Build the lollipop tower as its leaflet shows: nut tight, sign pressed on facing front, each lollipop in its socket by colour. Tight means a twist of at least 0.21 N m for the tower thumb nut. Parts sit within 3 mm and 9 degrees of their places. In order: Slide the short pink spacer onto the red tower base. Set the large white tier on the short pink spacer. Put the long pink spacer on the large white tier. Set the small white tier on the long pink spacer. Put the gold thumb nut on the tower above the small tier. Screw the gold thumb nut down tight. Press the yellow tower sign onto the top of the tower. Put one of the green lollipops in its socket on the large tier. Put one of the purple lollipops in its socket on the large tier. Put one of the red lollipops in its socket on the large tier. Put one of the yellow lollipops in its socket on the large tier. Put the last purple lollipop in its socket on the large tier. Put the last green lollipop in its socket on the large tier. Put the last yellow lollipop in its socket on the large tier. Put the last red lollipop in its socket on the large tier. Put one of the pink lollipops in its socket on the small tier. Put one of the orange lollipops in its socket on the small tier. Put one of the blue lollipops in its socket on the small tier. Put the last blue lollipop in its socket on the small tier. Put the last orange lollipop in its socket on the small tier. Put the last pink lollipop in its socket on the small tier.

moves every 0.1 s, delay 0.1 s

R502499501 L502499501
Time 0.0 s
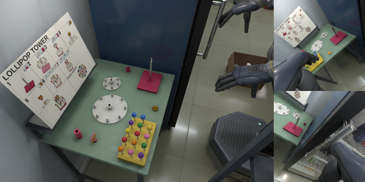C551 R616635451500600500410500543096t515488623i521606624m504606625r487607622l472604602e670651423 L588636355500600500590500457096t515512623i521394624m504394625r487393622l472396602e643645310

hold
Li501500500r500511501l500502501
R501500500 L501499500i502500500m501500500r500542494l502524507
Li502500500m502500500r502563467l506554496
Lr503549448l507560468
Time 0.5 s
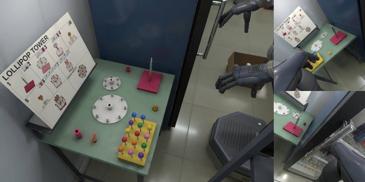C551 R616635451500600500410500543096t515488623i521606624m504606625r487607622l472604602e670651423 L588636355500600500590500457096t515512623i523395624m505394625r488439612l474425609e643645310

Ll505537455
Lr501503481l501510466
Ll500500486
Lt500499500i500502501m500501500r500500495l500499494
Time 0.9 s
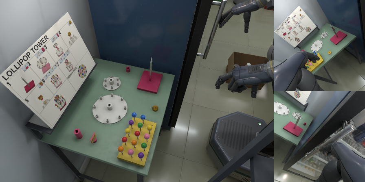C551 R616635451500600500410500543096t515488623i521606624m504606625r487607622l472604602e670651423 L588636355500600500590500457096t515512623i523394624m506394625r490460570l478462562e643645310

R505506502501498501500e508506496 L499506504498497499500t500491501i500512501m500509500
R510518505504495502500e520514492 L494517510495492497500t500489501i500514501m500512500
R517534509506492502500e533531498 L488530517493487496500t500486501i501511500m500512500e493500503
R524547513507489503500e544548514 L484542523493482497500t500488500i501510500m500512500
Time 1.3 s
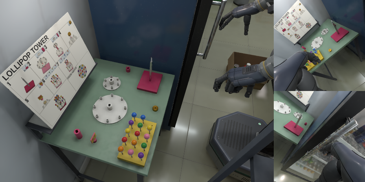C551 R620643453498600505407496536096t515488623i521606624m504606625r487607622l472604602e679658421 L585644359505600494595493468078t515500624i523409626m506406625r490460566l479461560e641645311

R528550516506488504500e551554527 L483545526498484500500t500487500i500511500m500512500
R529547516504488504500e554549536 L485542526505492504500t500487500i500511500m500512500
R528543514503490503500 L487538524509497506500t500494500i500505500
R525535513501493502500 L488532519511502505500t500489499i500504499m500505499r500499499l500500499
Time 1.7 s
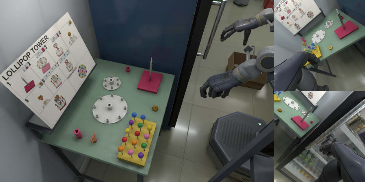C551 R632667461490599512402488517096t515488623i521606624m504606625r487607622l472604602e702680437 L576665371502600501598498482050t515485624i524421626m506420625r490460566l479461560e643656318

R522529512500494501500 L489527515512506503500t500499500i500504500m500503500r500499500l501500500
R520527511499495500500 L489526513512508502500i500501500m500501500
R520526511498496500500 L489526513512508501500t501485498i499509499m500509499r500500499l500500499
R522526512498496500500 L489526513512509499500t500499500i500501500m501500500r500501500l499500500e511511507
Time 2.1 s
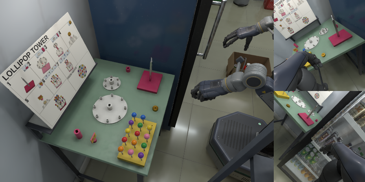C551 R640677465488599509401487511096t515488623i521606624m504606625r487607622l472604602e723687464 L572675377502599517596503472040t515480624i524425625m506424625r490459566l479461559e651666323

R524526513497496499500e553486568 L489526513512510497500m501500500l500500501e504502500
R525527512496497498500e555478546 L488527513512510497500m500498501r500500501l500500501e499501501
R530533513495498497500e564470530 L487527512511509496500t500503500e494503506
R537540515493499496500e573457522 L488527512510509495500e488500507
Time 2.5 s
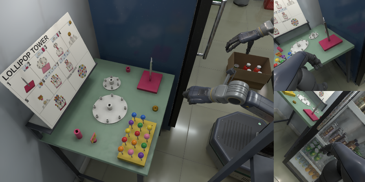C551 R651690470490599504401490506096t515488623i521606624m504606625r487607622l472604602e748677487 L566687384511594533591504458042t515482624i524425625m506424625r490460566l478461560e650667325

R543545516491502496500e571448514 L491520509508507496500e489497502
R545547515491505495500e559448505 L497509504504503498500
R545549512493509495500e545457491
R543550508496512496500
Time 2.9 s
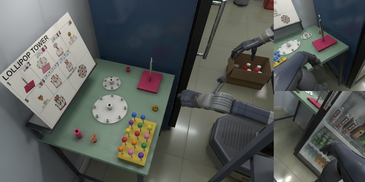C551 R670711476498600491401499515096t515488623i521606624m504606625r487607622l472604602e775656489 L564693386518590539588503453042t515482624i524425625m506425626r490460566l478461560e647666325

R541552503500513497500
R537554499503515498500
R531550495505514499500
R523541493507511499500
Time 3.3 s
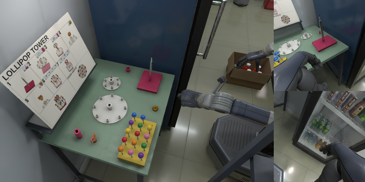C551 R688736476499600496407501538096t515488623i521606624m504606625r487607622l472604602e783651464 L564693386517590539588503453042t515482624i524425625m506425626r490460566l478461560e647666325

R514527495506508499500
R505511498
hold
hold
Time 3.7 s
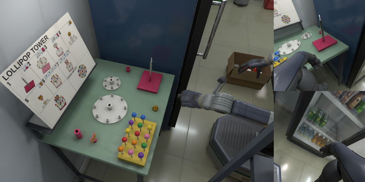C551 R690741475500600500409500542096t515488623i521606624m504606625r487607622l472604602e780652450 L564693386517590539588503453042t515482624i524425625m506425626r490460566l478461560e647666325

L501499501
hold
R501500500
R502500501 L501499500
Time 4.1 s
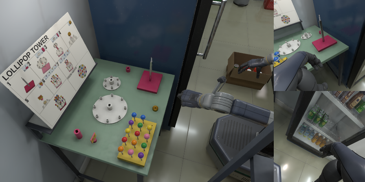C551 R690741475500600500409500542096t515488623i521606624m504606625r487607622l472604602e781652450 L564693386517590539588503453042t515482624i524425625m506425626r490460566l478461560e647666325

hold
hold
hold
Le500503504
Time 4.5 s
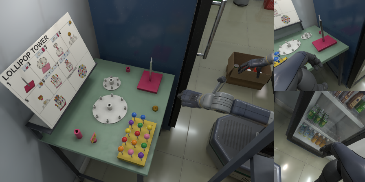C551 R690741475500600500409500542096t515488623i521606624m504606625r487607622l472604602e781652450 L564693386517590539588503453042t515482624i524425625m506425626r490460566l478461560e647666325

Le501510512
L501499500e501514518
Le501514519
Le500511517
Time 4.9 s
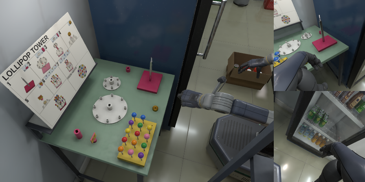C551 R690741475500600500409500542096t515488623i521606624m504606625r487607622l472604602e781652450 L564692386517590539588503453042t515482624i524425625m506425626r490460566l478461560e648671332

hold
hold
hold
R501498500 L501498500
R501493500e500493501 L501493501e500494501
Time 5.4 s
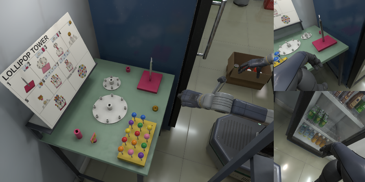C551 R690741475500600500409500542096t515488623i521606624m504606625r487607622l472604602e781652450 L564692386517590539588503453042t515482624i524425625m506425626r490460566l478461560e648673334

R501486500e500485501 L501485501e500485502
R501480500e500480501 L501478500e499479501
R500475500e501478500 L501474500e498478499
R500475500e501478500 L501475500e498478498
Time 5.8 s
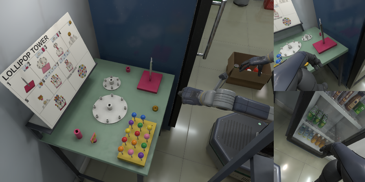C551 R690734475500600500409500542096t515488623i521606624m504606625r487607622l472604602e781644451 L564685386517590539588503453042t515482624i524425625m506425626r490460566l478461560e647665334

R501478500e501479500 L501477500e499479499
R501480500e500480500 L501479500e500480500
R501480500e500480500 L501480500e500480500
R501481500e500481500 L501481500e500480500
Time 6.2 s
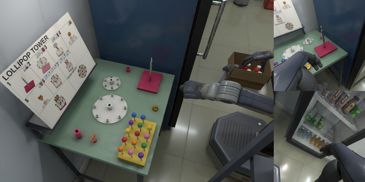C551 R690724475500600500409500542096t515488623i521606624m504606625r487607622l472604602e781634451 L564675386517591539588503453042t515482624i524425625m506425626r490460566l478461560e647655334

R500481500e500481500 L501481500e500481500
R500482500e499482500 L501482500e500481501
R501487501e498484499 L501486500e502483503
R501495501 Le502491502
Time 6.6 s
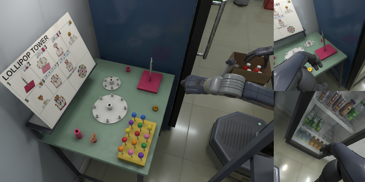C551 R690716475500600500409500542096t515488623i521606624m504606625r487607622l472604602e781626451 L564667386517591539588503453042t515482624i524425625m506425626r490460566l478461560e648647334

hold
hold
hold
hold
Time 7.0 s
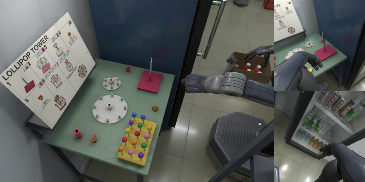C551 R690715475500600500409500542096t515488623i521606624m504606625r487607622l472604602e781626451 L564666386517590539588503453042t515482624i524425625m506425626r490460566l478461560e648647334

R501499500
B504504496
B512511488
B520519480
B527525473
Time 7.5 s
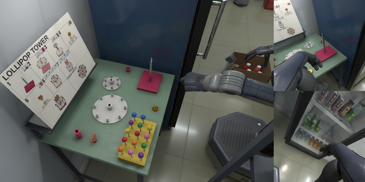C551 R688715475499600500410499544096t515488623i521606624m504606625r487607622l472604602e776626446 L560665389518591538587504451042t515482624i524425625m506425626r490460566l478461560e639647335

B534531467
B540536461
R499500500 B545540457
L500500501 B547542454
